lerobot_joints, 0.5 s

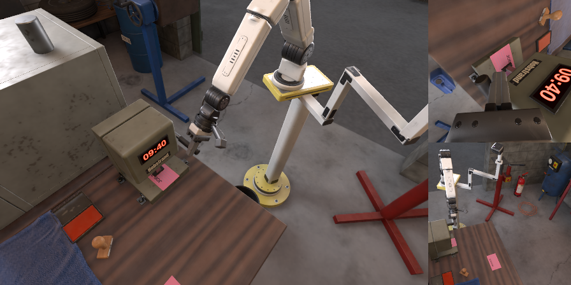R joints -26 31 109 -1 2 98, 603 240 1026, 55 27 -79, 76 23 61, 0. Camera 669 663 1598, -20 -59 -78, -95 32 1
{"j1.pos": -26.0, "j2.pos": 30.8, "j3.pos": 108.7, "j4.pos": -0.6, "j5.pos": 2.5, "j6.pos": 97.5, "grip.pos": 0}

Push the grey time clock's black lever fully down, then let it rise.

{"j1.pos": -26.0, "j2.pos": 32.3, "j3.pos": 108.7, "j4.pos": -2.1, "j5.pos": 1.2, "j6.pos": 98.9, "grip.pos": 0}
